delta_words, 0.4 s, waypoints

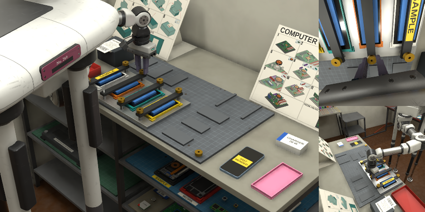R -83 1009 1833, 0 100 0, -80 0 61, 25. Base. Camera 1929, -1 54 84, 100 2 0

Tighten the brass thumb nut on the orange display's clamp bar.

R cw 12 open 10 B500500500
